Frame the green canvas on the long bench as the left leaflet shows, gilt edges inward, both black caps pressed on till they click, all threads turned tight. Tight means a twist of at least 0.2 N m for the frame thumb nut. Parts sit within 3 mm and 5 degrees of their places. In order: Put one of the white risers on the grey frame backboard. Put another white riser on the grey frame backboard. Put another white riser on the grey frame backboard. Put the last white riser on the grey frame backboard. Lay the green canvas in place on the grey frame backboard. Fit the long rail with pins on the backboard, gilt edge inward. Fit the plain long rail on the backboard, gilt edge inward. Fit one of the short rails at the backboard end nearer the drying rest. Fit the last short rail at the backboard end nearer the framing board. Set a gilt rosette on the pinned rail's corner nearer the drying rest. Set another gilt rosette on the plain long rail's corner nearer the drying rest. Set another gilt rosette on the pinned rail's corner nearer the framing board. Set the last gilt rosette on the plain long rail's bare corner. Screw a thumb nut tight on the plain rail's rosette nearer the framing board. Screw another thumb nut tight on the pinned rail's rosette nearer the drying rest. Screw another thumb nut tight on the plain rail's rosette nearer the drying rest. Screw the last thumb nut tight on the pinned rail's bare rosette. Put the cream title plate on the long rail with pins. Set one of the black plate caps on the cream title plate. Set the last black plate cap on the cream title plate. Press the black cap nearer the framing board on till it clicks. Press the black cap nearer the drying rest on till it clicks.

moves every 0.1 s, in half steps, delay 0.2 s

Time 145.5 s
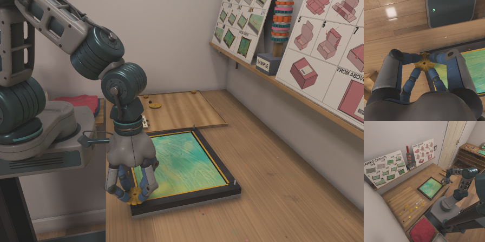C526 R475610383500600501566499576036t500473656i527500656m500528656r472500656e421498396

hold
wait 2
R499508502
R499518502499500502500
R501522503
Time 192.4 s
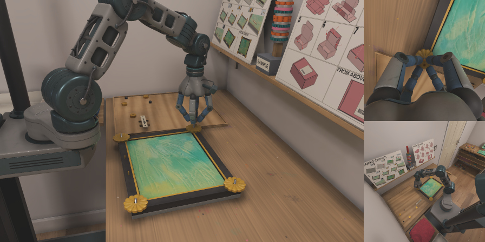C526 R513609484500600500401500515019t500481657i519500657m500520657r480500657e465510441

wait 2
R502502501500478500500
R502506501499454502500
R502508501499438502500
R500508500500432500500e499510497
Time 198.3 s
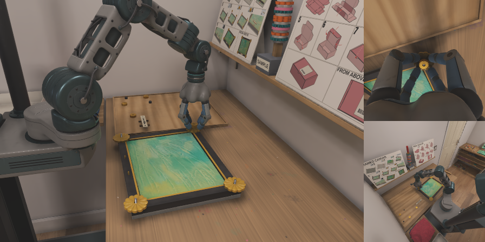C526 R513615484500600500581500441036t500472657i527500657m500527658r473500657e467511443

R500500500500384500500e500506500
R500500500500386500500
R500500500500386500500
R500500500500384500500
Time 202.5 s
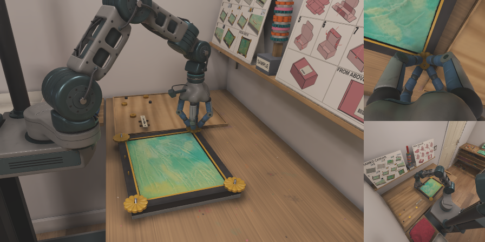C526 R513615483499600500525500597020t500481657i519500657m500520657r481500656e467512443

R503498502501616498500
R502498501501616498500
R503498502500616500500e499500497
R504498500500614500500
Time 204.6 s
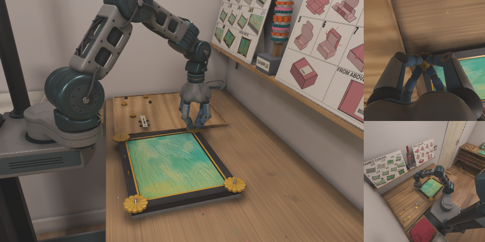C526 R513615484499600499439499421020t500481657i519500657m500520658r480500657e468511444

R500498500500496500500t500497500i503500500m500503500r497500500
R500498500500488500500t500495500i505500500m500505500r496500500
R500498500501450498500t500493500i506500500m500506499r494500500
R500500500500410500500t500495500
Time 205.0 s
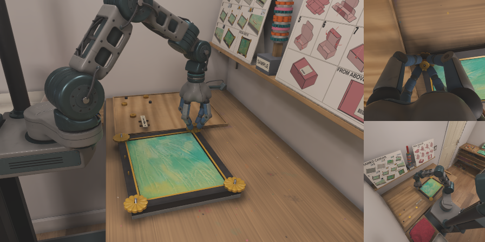C526 R513615484499600499441499419026t500479657i522500657m500523658r477500657e468511444

R500500500500390500500m500502500r498500500
R500500500500386500500e496504495
R498498499502384501500
R498498499499384502500
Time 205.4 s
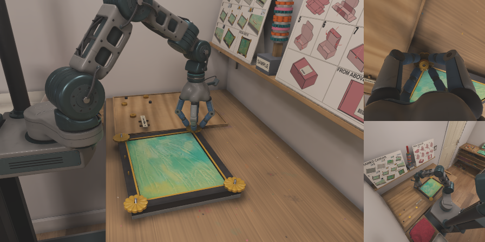C526 R513615484500600500510500401036t500473657i527500657m500528658r473500657e468511443

R502500501500384500500
R501502503500384500500
R500500500500384500500
R500500500500386500500e497506496
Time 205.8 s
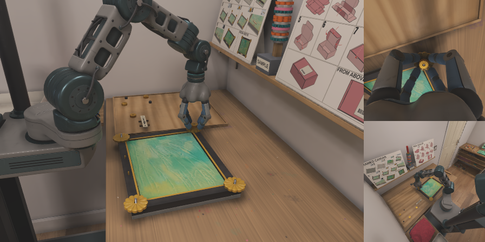C526 R513615484500600500581500441036t500473657i527500657m500528658r473500657e468511443

R500500500499386502500
R499500497499384502500
R500500500500384500500
R500500500500386500500
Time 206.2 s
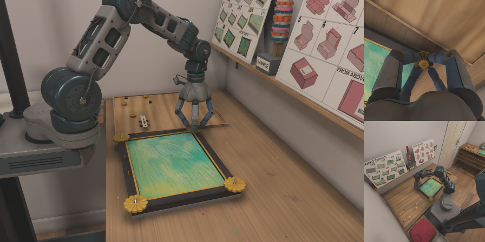C526 R513615484500600499598500520036t500473657i527500657m500528658r473500657e467511443

R500500500500386500500
R500500500500384500500e497508496
R500500500500384500500
R498500499500384500500
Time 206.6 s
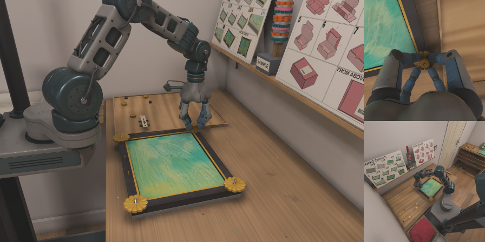C526 R513615484500600500560500580036t500473657i527500657m500528658r473500657e467511443

R499500502499384502500
R502500501499386502500
R500498500500386500500
R500500500500384500500
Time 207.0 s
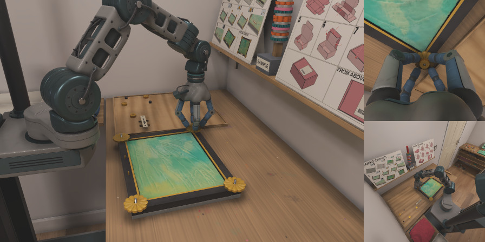C526 R513615484499600500471500596036t500473657i527500657m500528658r473500657e468512443

R500500500500384500500e498502499
R500500500500386500500
R498500499500386500500
R500500500500384500500
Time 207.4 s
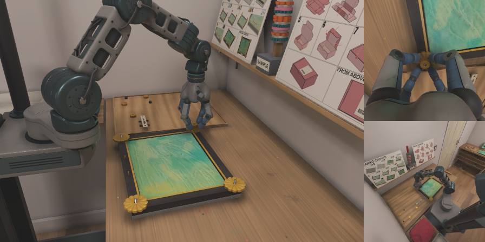C526 R513615484500600500410500543036t500473657i527500657m500528658r473500657e467512443

R500500500500384500500e496506495
R500500500502392501500
R498500499500432500500
R500500500500474500500
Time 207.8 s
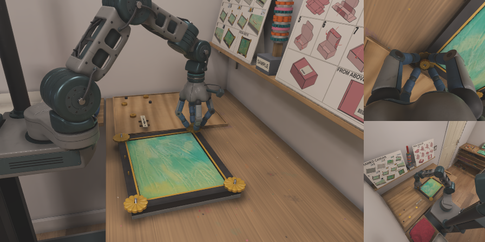C526 R513615484500600500404500472036t500473657i527500657m500528658r473500657e467512443

hold
R501500498
hold
Rt500504500i495500500m500494500r504500500
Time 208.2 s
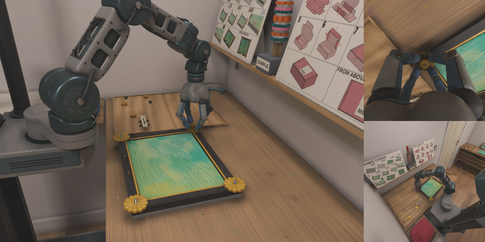C526 R513615484500600500412500453036t500473657i527500657m500528658r473500657e467512442

hold
R500500500500502500500t500504501i495500500m500494500r504500501
R500500500500504500500t500504501i495500500m500494500r504500501
R500500500500528500500t500505500i495500500m500499500r505500500
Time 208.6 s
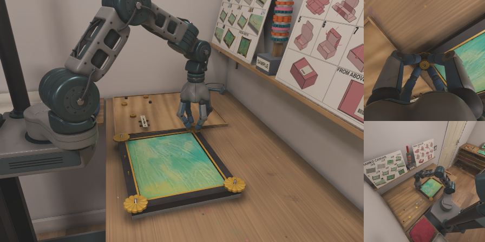C526 R513615484500600500411500454027t500477657i523500657m500523658r476500657e467512442

R500500500500572500500t500506499i495500500r506500499
R499500502500604500500t500502499i498500499m500496498r503500499
R500500500500614500500t500506497i489500495m500485494r511500495
R500500500500614500500t500512494i480500489m500477489r520500490
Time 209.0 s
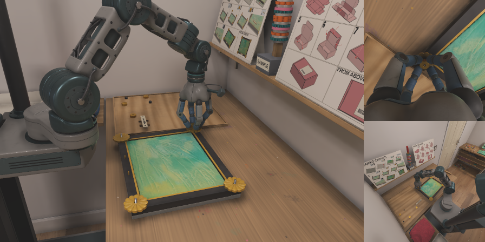C526 R513615484500600500401500486023t500481658i520500658m500523658r479500658e467512442

R500500500498614499500t500516491i475500485m500473485r525500486e497506498
R502498501498616499500t500515492
R502498501500616500500r523500487
R502498501500616500500
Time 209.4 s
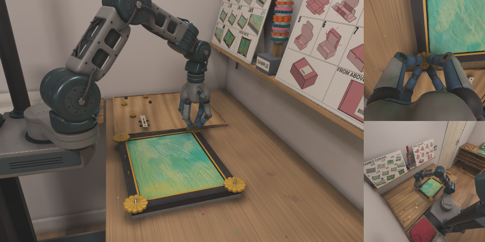C526 R513615483500600499429500571020t500482657i519500657m500520658r481500657e467513443

R502498501501616498500m500475486
R502498501501616498500
R502498501500616500500
R502498501500616500500
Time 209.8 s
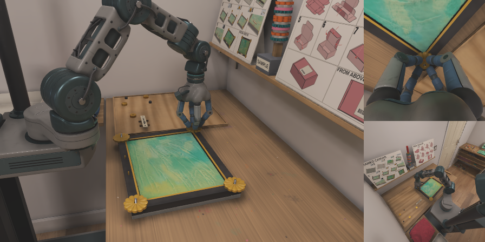C526 R513615483500600500495500600020t500481657i519500657m500520658r481500657e467512443

R503498502500616500500e502502501
R503498502500616500500
R503498502500616500500
R503498502500616500500
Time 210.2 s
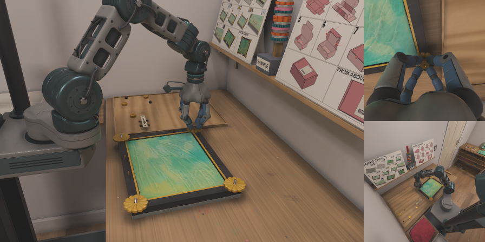C526 R513615484500600500577500563020t500481657i519500657m500520658r481500657e467511443

R502498501500614500500e499504497
R503498499500614500500
R503498499500616500500
R503498499500616500500
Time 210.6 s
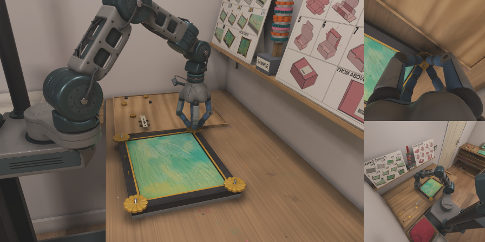C526 R513615484499600500600501497020t500481657i519500657m500520658r480500657e467511443

R503498499498616499500
R503498499498616499500
R503498499500616500500e498504495
R503498499501616498500
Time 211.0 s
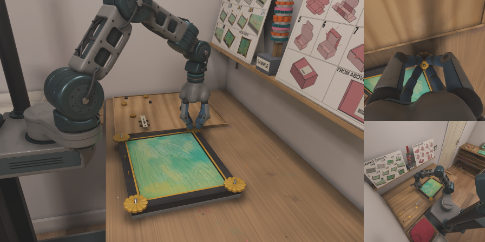C526 R513615484500600499556499417019t500481657i519500657m500520658r480500657e468511444

R501498498501616498500
R501498498500616500500
R501498498500616500500
R500498500501592498500
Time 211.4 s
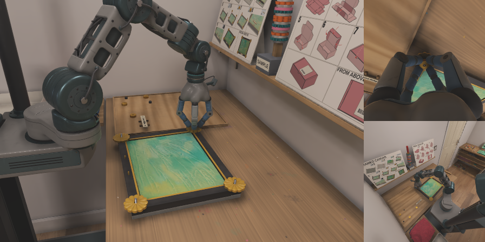C526 R513615484500600500487499401019t500481657i519500657m500520658r480500657e468511443

R500498500501548498500
hold
Ri476501486m501475487r524501487
Rt500514493i476501486m501475487r524501487
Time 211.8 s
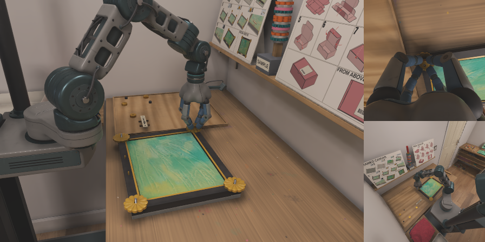C526 R513615484500600500439500421019t500481657i519500657m500520658r480500657e468511443

Ri476501486m501475486r524501486
Ri476501486m501475486r524501486
R500496500500500500500i476501486m501475486r524501486
Ri476501486m501475486r524501486
Ri476501486m501475486r524501486
Ri476501486m502475486r524501486
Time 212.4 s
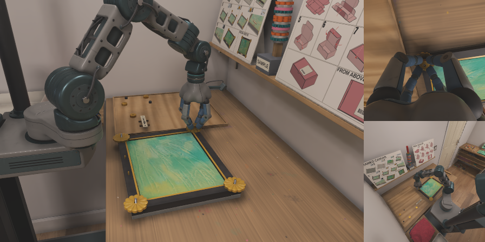C526 R513615484499600500439499421020t500481657i519500657m500520658r480500657e468511443

Ri476501486m502475486r524501486
Ri476501485m502475486r524501486
Rt500511495i481501490m501481490r518501490
Rt500504498i493500497m500493497r506500497
R500496500500498500500t500499500i501500500m500501500r499500500
R500496500500496500500t500497500i503500500m500503500r497500500
R500496500500488500500t500495500i505500500m500504500r496500500
R500498500500452500500t500493500i507500499m500506499r493500499
R500500500500412500500t500495500r495500499
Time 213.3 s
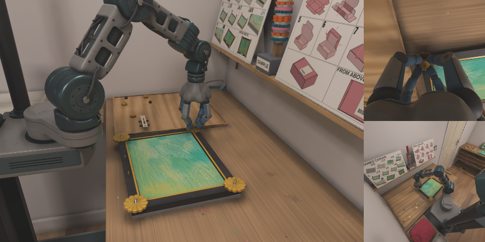C526 R513615484499600500440499420024t500479657i521500658m500523658r478500658e468510443

R500500500500390500500i503500500m500503500r497500500e496508495
R500500500500384500500
R499500497500384500500
R500500500500384500500
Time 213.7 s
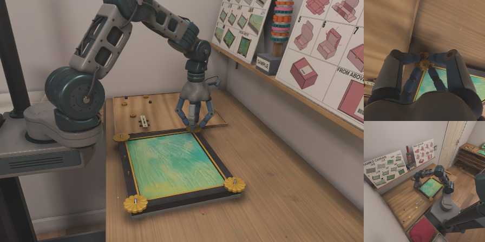C526 R513614484500600500489500401036t500473657i527500657m500528657r472500657e468511443

R500500500502384501500m500499500
R500500500502384501500
R500500500500386500500
R500500500500386500500e497506496
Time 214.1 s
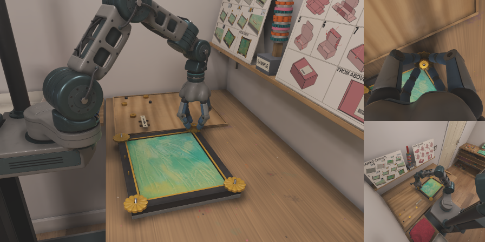C526 R513614484500600500567500426036t500473657i528500657m500528658r472500658e467511443

R500500500500384500500
R500500500500384500500
R499500502500386500500
R500500500500386500500
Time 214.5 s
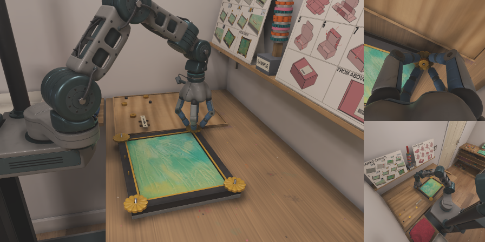C526 R513614484500600500600500510036t500473657i528500657m500527658r472500658e467511443

R499500497500384500500
R500500500500384500500
R500500500498386499500e499506502
R500500500498386499500
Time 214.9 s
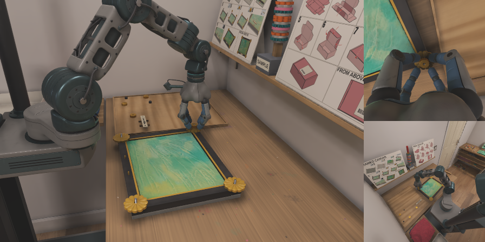C526 R513614484500600500568500574036t500473657i528500657m500527658r472500658e467511443

R500500500500384500500
R500500500500384500500
R500500500500384500500
R500500500500386500500e497506496
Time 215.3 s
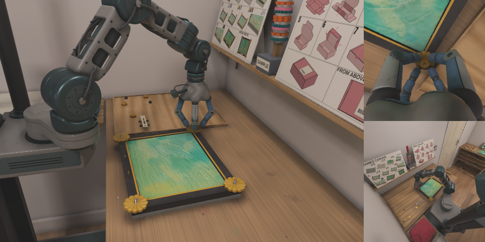C526 R513614484500600500481500598036t500473657i528500657m500527658r472500658e467511443

R500500500500386500500
R498500499500384500500
R500500500500384500500
R500500500500384500500
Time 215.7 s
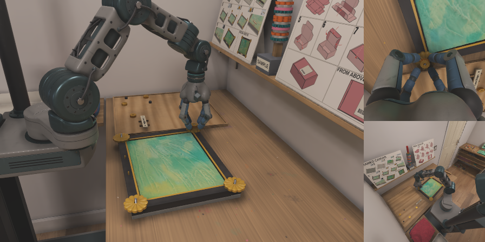C526 R513614484500600500415500552036t500473657i528500657m500527658r472500658e467512442

R500500500500386500500
R500500500500394500500
R500500500500430500500e496506495
R500500500
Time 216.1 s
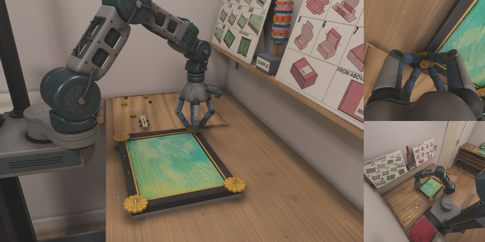C526 R513615484500600500404500473036t500473657i528500657m500527658r472500658e467512443

hold
hold
hold
hold
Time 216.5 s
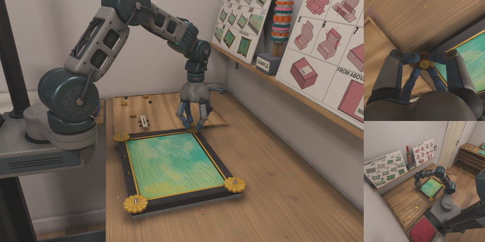C526 R513614484500600500412500453036t500473657i528500657m500527658r472500658e467513442

Rt500504500i495500500m500494500r505500500
hold
R500500500500502500500t500504500i495500500m500494500r505500500
R500500500500512500500t500504500i495500500m500494500r505500500
R500500500500550500500t500504500i495500500m500499499r505500500
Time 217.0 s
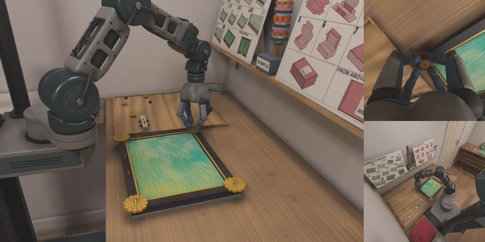C526 R513615484500600500412500453027t500476657i524500657m500523658r476500658e467513442

R502500501500590500500t500504500i495500500r505500500
R502500501500610500500t500502499i496500498m500493497r505500498
R500500500498616499500t500507496i487500493m500483493r513500493
R500500500498616499500t500512493i478500487m500475487r522500487
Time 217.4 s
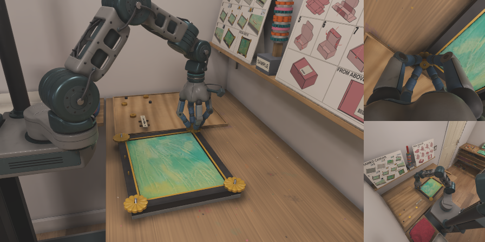C526 R513615484500600500400499495023t500480658i521500658m500522658r479500658e467512442

R500498500500616500500t500514492i476500486m500474486r524500486e499504497
R500498500500616500500t500513493
R502498501500616500500
R502498501500614500500
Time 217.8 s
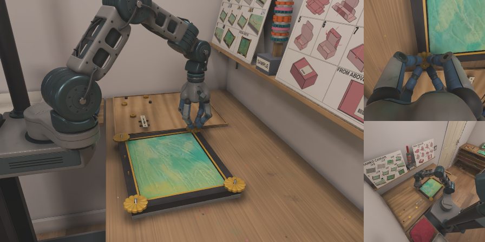C526 R513615484500600500430500571019t500481656i519500657m500520657r481500657e467512442

R502498501501614498500
R502498501499616497500
R502498501500616500500e497502496
R502498501500616500500
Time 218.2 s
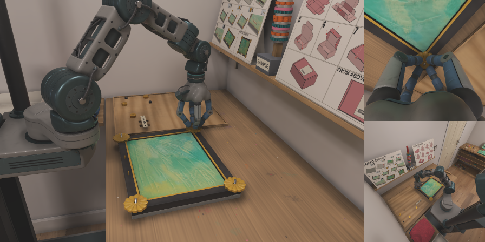C526 R513615483500600500494500600019t500481656i519500657m500520657r481500657e467512443

R502498501500616500500
R502498501500616500500
R502498501501616498500
R502498501501616498500
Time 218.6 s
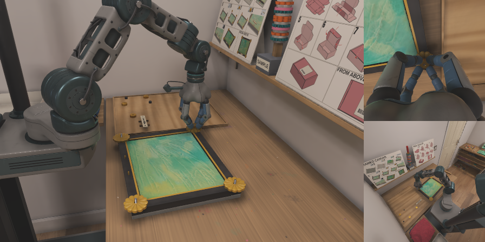C526 R513615484500600499570501571019t500481656i519500657m500519657r481500657e467512443

R502498501500614500500e499502497
R502498501500614500500
R502498501500616500500
R502498501500616500500
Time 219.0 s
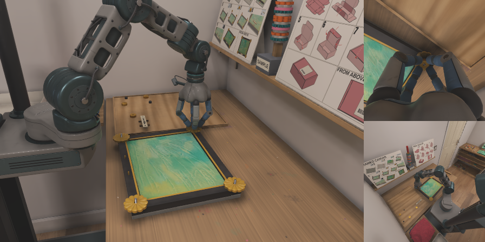C526 R513615484500600500600500496019t500481656i519500657m500519657r481500657e467511443

R502498501501616498500
R502498501501616498500e496502495
R503498499500616500500
R503498499500614500500
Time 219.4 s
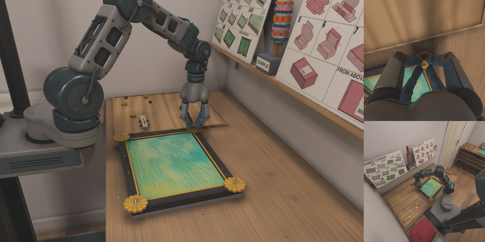C526 R513615484500600500556500417019t500481656i519500657m500519657r481500657e467511443

R502498501498616499500
R502496501498616499500
R503498499500608500500
R503498499501570498500
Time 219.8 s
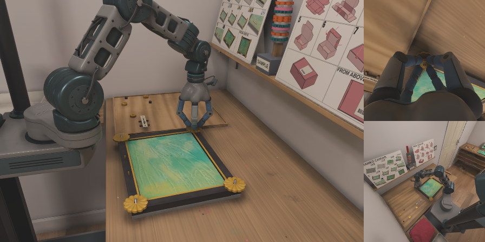C526 R513615484500600499476499403019t500481656i519500657m500520657r481500657e468511444

hold
hold
R502498501500500500500t500512494i476501486m501475486r523501486
Ri476501486m501475486r523501486
